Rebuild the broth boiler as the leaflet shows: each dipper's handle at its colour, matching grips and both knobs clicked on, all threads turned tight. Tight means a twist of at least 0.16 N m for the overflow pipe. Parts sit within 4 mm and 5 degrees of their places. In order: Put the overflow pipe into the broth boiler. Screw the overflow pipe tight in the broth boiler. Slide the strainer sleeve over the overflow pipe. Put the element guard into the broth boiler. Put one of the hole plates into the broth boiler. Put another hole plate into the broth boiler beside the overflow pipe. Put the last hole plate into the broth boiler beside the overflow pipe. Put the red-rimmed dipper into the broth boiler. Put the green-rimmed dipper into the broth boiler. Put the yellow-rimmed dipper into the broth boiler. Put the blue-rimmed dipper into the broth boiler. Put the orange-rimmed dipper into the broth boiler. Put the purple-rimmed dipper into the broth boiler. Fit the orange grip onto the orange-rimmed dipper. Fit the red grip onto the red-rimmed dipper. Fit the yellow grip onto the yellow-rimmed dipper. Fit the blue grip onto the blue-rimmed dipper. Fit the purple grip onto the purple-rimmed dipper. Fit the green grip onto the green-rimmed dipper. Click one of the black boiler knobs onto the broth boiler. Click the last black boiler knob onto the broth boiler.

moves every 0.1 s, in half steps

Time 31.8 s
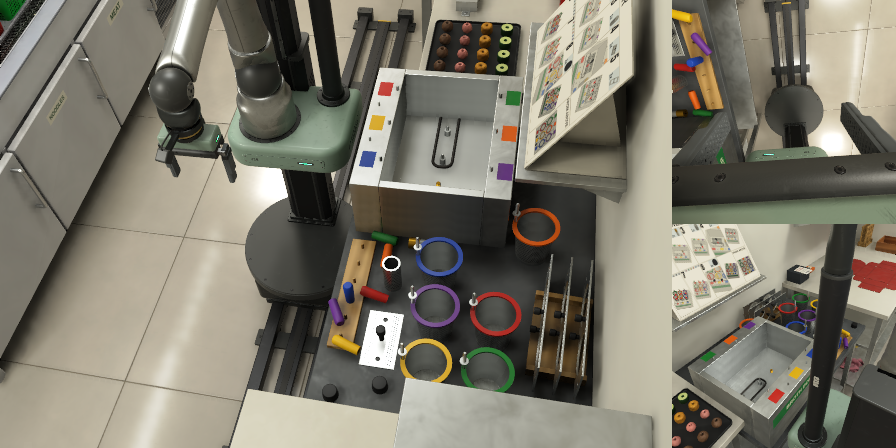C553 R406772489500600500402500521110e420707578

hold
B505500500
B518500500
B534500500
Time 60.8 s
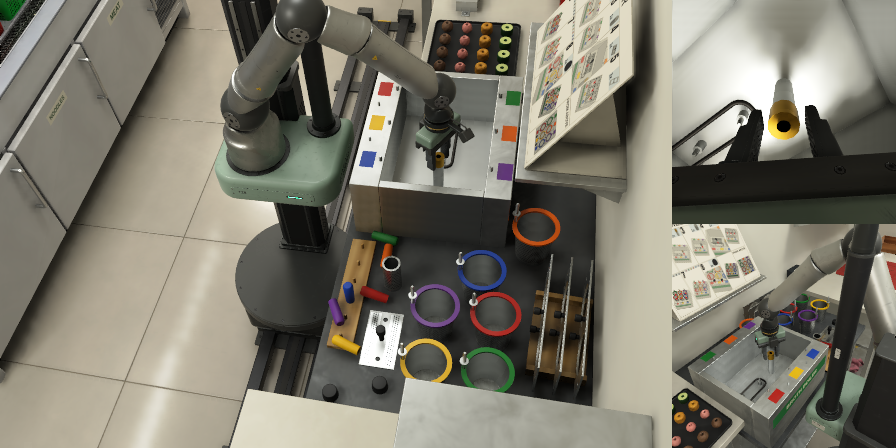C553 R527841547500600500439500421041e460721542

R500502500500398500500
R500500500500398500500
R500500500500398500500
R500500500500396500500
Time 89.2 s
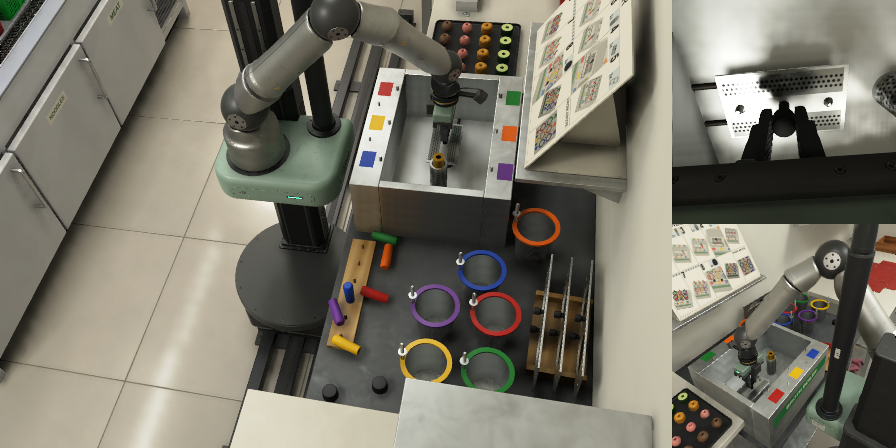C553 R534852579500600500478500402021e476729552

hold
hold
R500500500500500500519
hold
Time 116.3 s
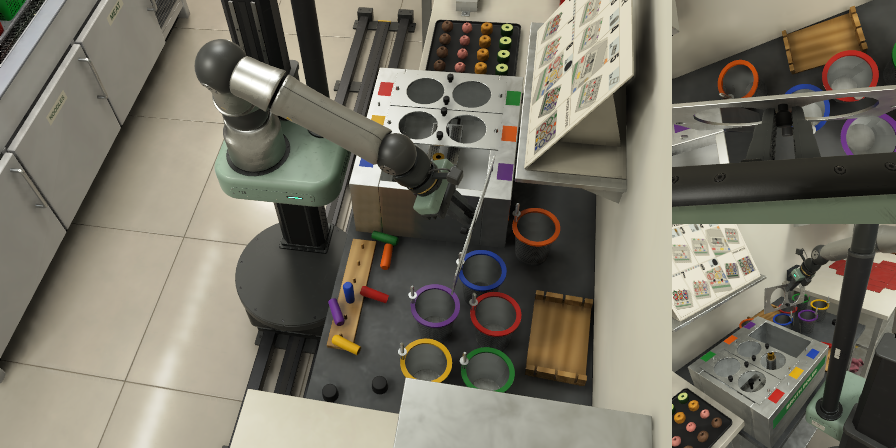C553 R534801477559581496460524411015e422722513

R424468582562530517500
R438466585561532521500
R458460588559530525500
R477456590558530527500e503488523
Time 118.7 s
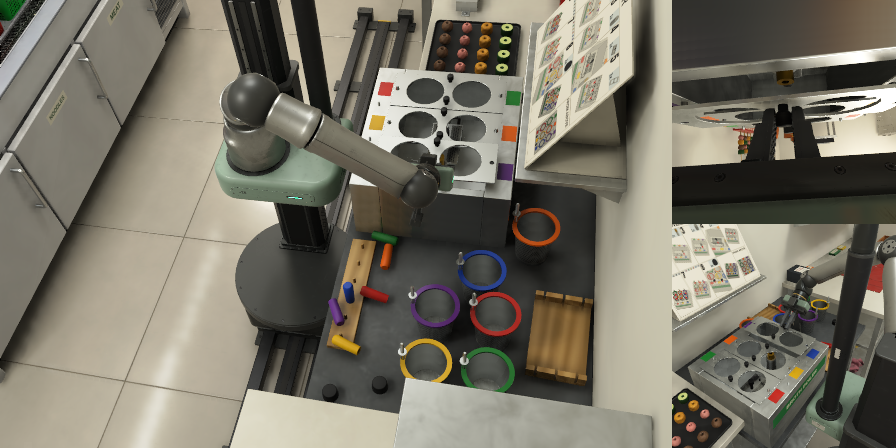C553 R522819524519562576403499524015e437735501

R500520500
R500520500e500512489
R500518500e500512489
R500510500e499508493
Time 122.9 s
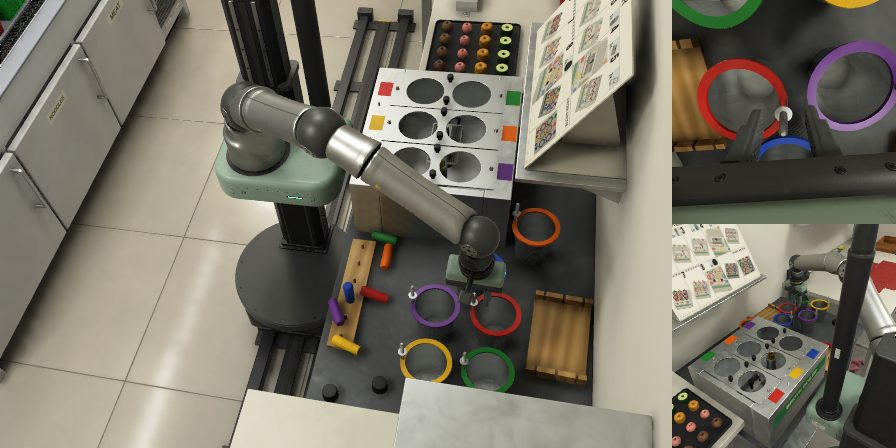C553 R537839447500600500403500526040e466758499

R501500499499500501460
hold
R500500500
hold
hold
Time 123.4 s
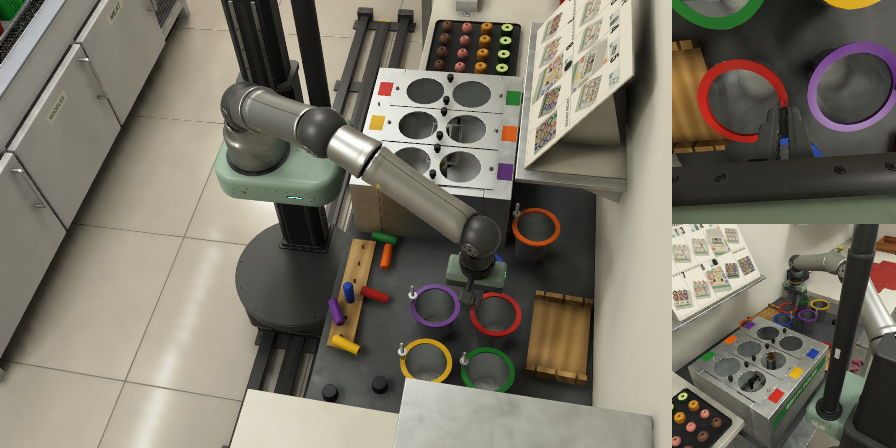C553 R537839447500600500403500526007e467758499

hold
Re493504493
Re484510482
R500500500e477514475
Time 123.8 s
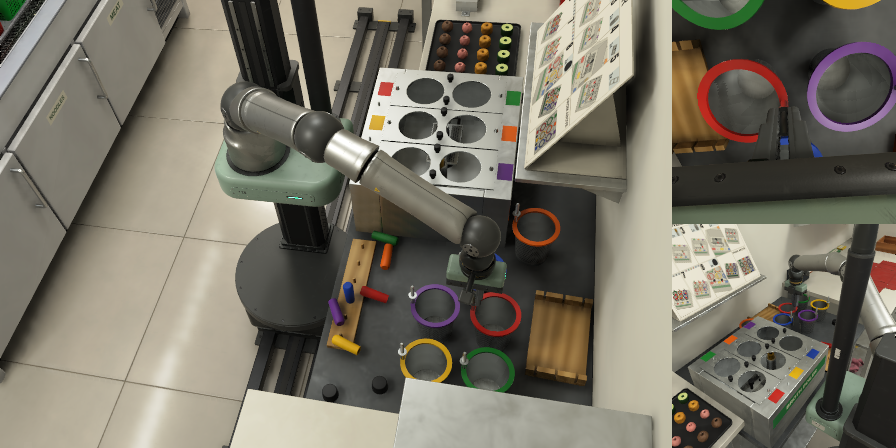C553 R537839447500600500403500526007e465759497

Re476518473
Re477522475
Re480524475
Re480526475
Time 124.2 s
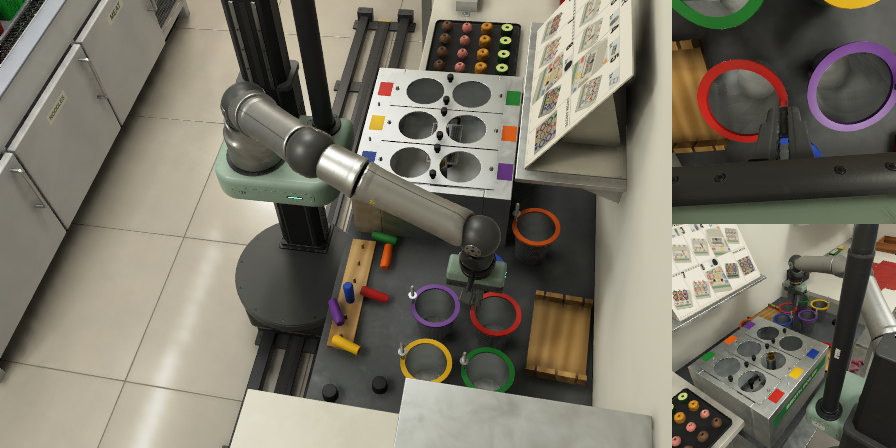C553 R537839447499600500403500526007e460764492

Re480528475
Re482530476
Re484532479
R500490500e487526484
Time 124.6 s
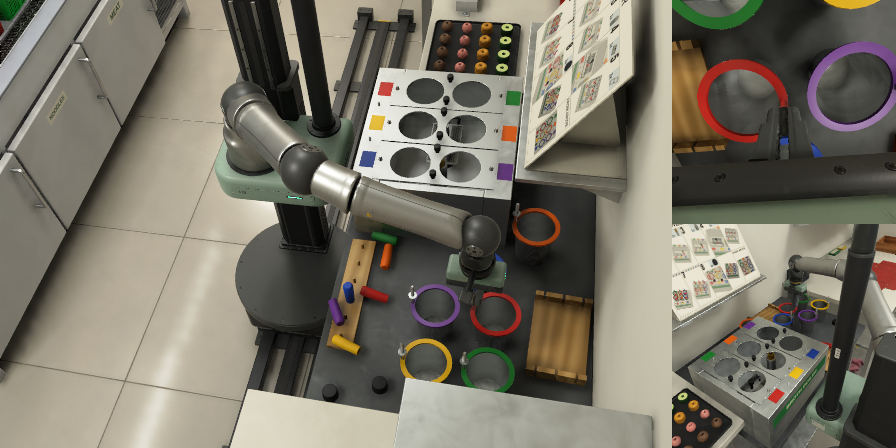C553 R537838447500600500403500526007e457770487

R500464500e493504496
R500438500
R501420501
R501412501
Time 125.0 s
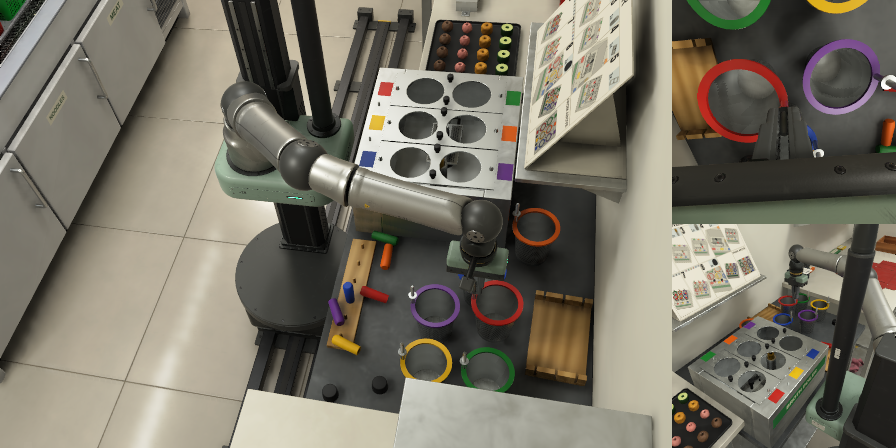C553 R537824447500600500403500526007e457768488

R500406500
R500402503
R499394513e514470525
R494386528
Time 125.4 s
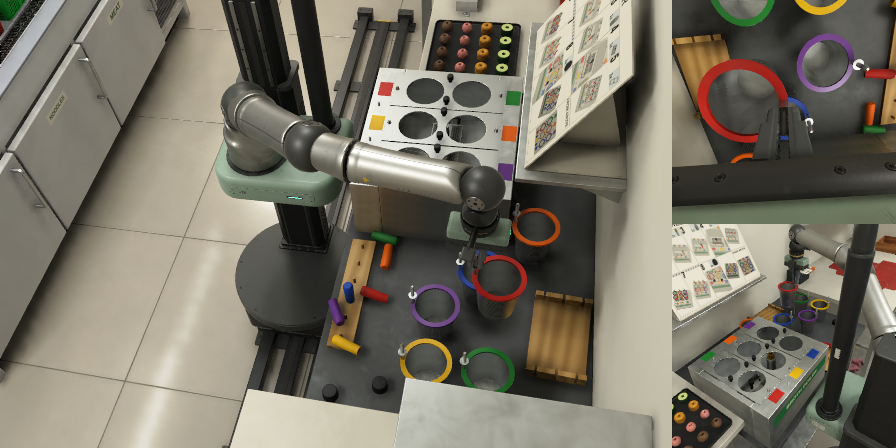C553 R537802449500600500403500526007e460761493

R489392551
R487406575
R483428593e446434517
R479448609e436436516
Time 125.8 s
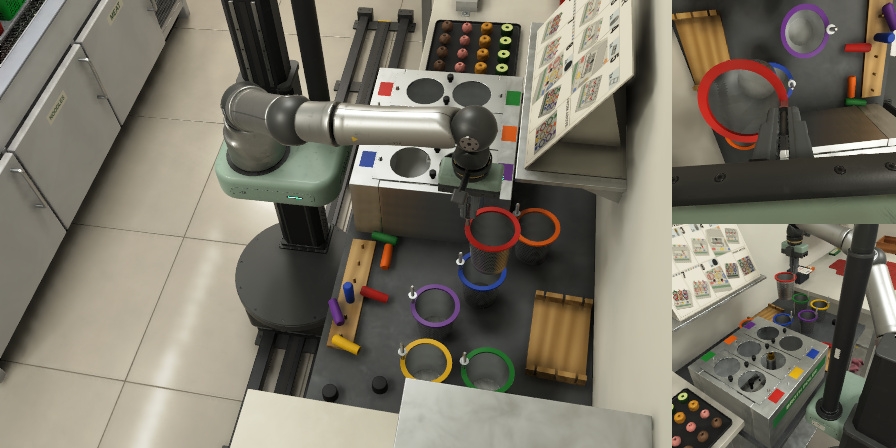C553 R534783466500600499403500526007e454747498

R476466617e436438518
R477478622e443442525
R479484623e450448530
R477484624e458452534
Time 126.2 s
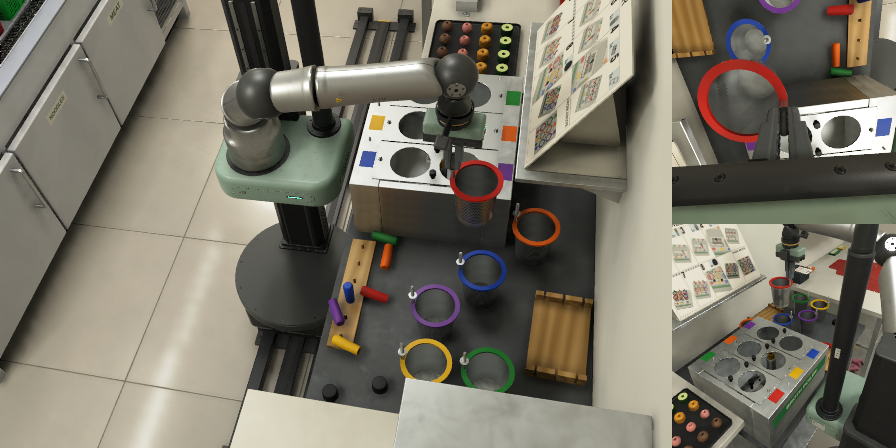C553 R529778493500600499403500526007e441734504

R476484623e463454540
R476484623e469458542
R479482623e473460544
R479482623e477462545
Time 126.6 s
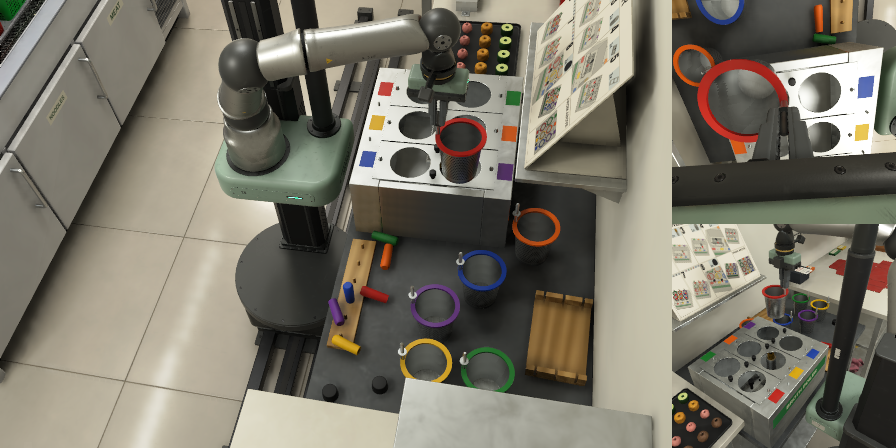C553 R524775520500600499403500526007e434724513

R479484623e482466547
R476484623e486468548
R477482622501498499500e489472548
R477482622501496499500e491474548
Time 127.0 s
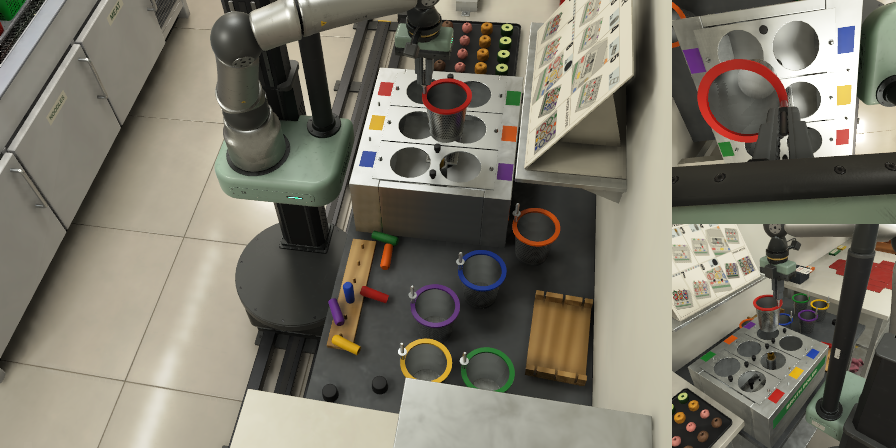C553 R519771547500600500403500525007e431717524

R477482622501496499500e497476548
R479484623501496499500e500478548
R477484622501496499500e504482549
R477488622500496500500e507484552
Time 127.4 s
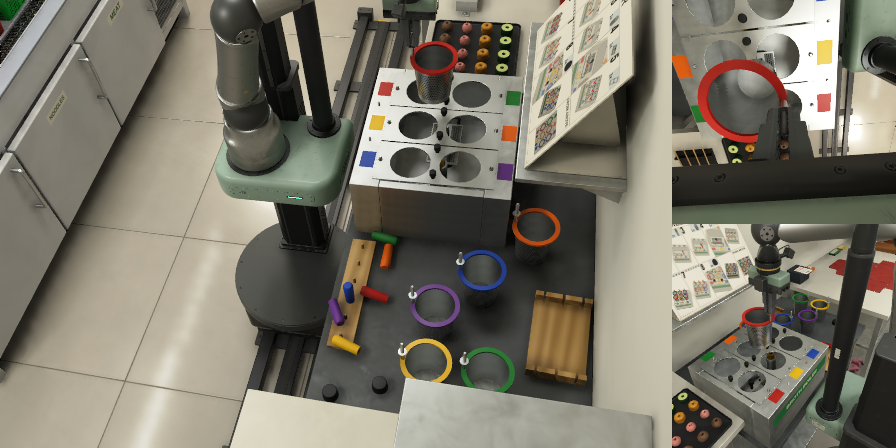C553 R514768574500600500402500522007e431712535

R479500617e514486551
R484518606e511488551
R490540578
R496552549
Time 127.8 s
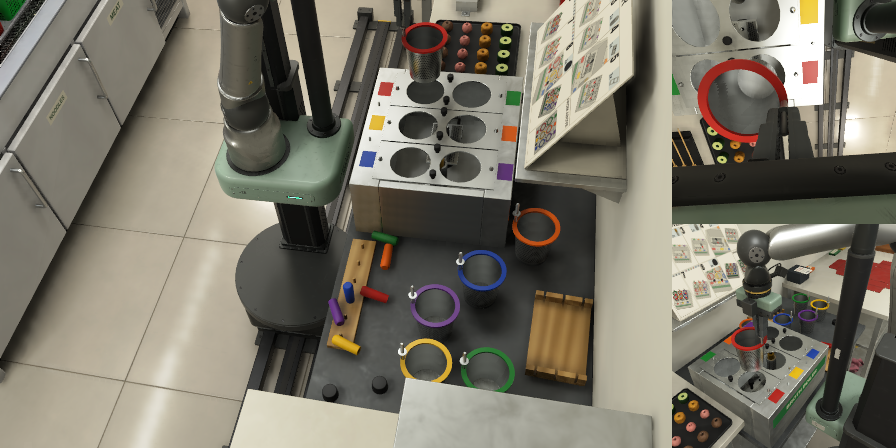C553 R510774595500600500402500521007e434710546

R500546523
R501532510
R501514501
hold
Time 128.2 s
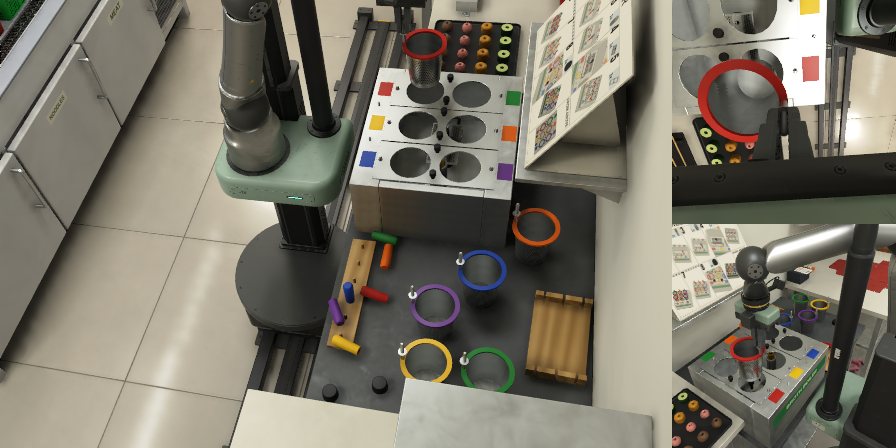C553 R511780597500600500402500522007e435710548

hold
R500500500
R500506500500498500500
R500528500
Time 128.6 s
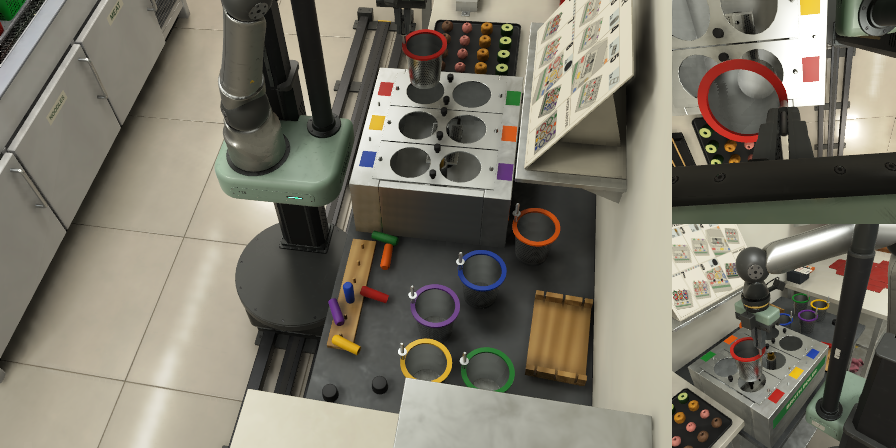C553 R511781597500600500402500521007e435710547

R501546501e517506492
R501544501
R501538499
R500536500
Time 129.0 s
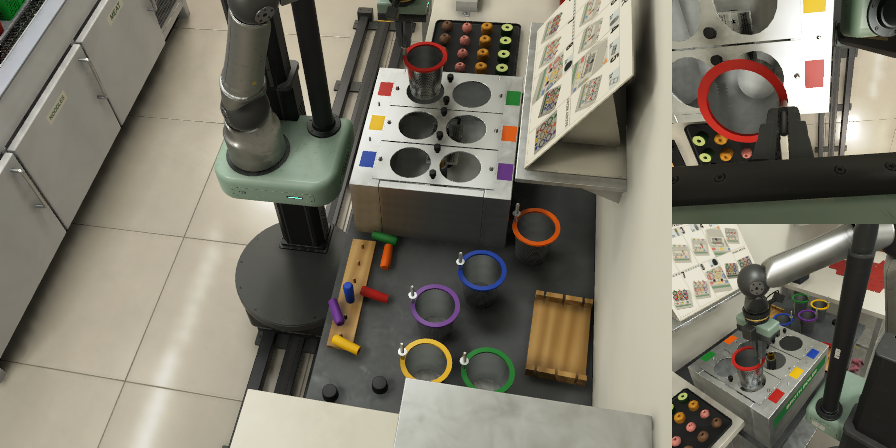C553 R511791597500600500402500521007e438711546

R500540500
R500552500e523508492
R500564500e531512489
R500568500e531514492
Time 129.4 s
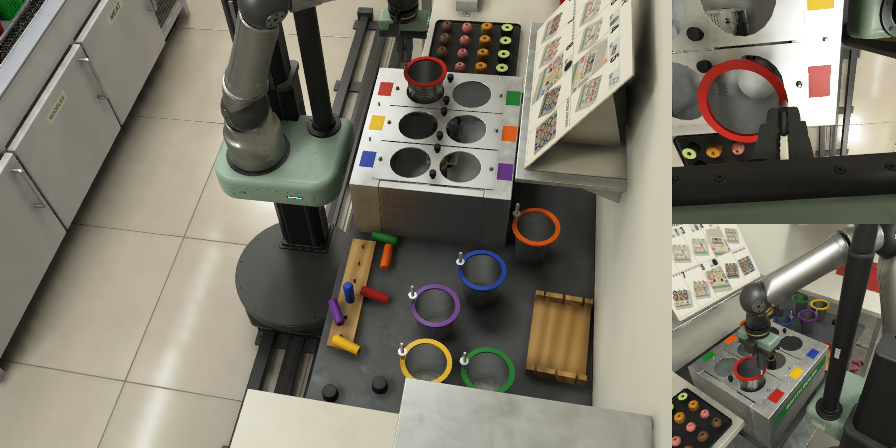C553 R511803597500600500402500521007e443713545

R500564500
R500554500
R500542500
R500532500
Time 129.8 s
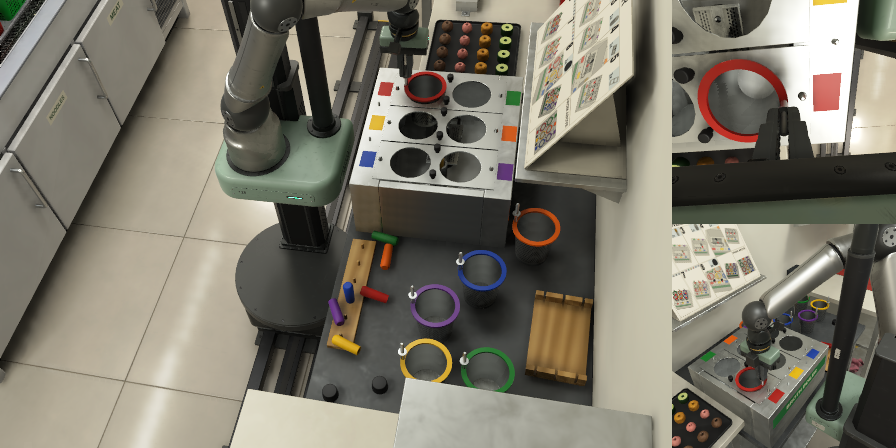C553 R511814597500600500402500521007e449715544

R500522500500500500500
R500510500
hold
hold
R500502500500500500533
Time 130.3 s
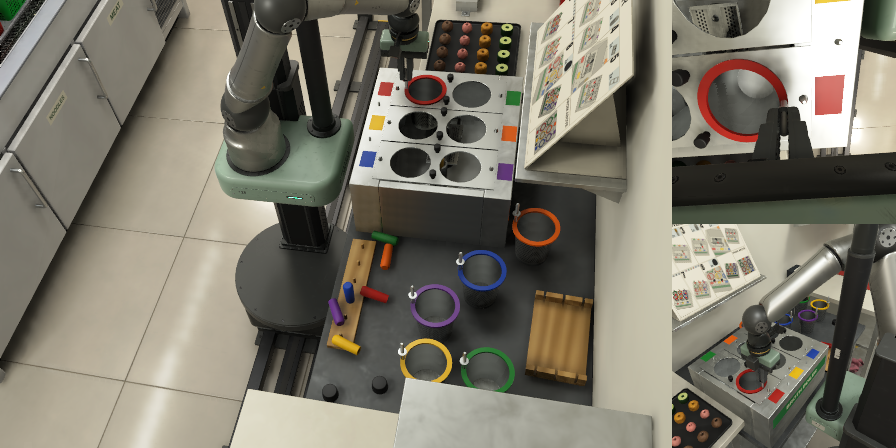C553 R511816597500600500402500521007e451716544

hold
hold
hold
R500490500
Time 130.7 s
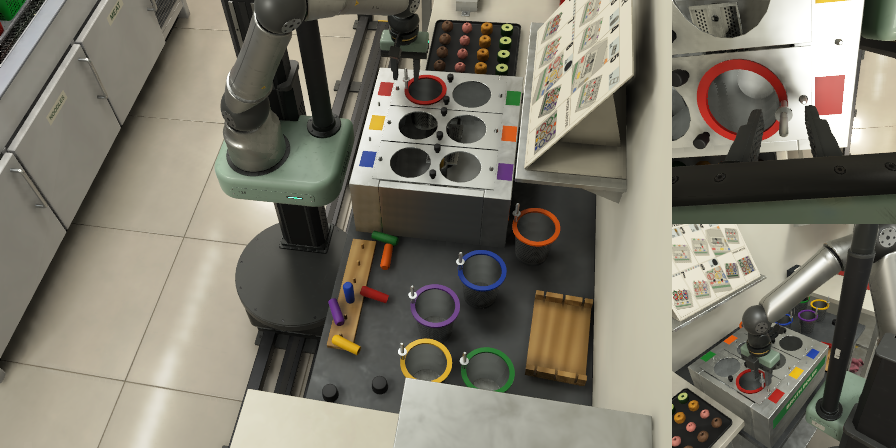C553 R511817597500600500402500521040e451716544

R500464500e482492499
R501444490e469488497
R504446459e460488489
R509464426e458492477
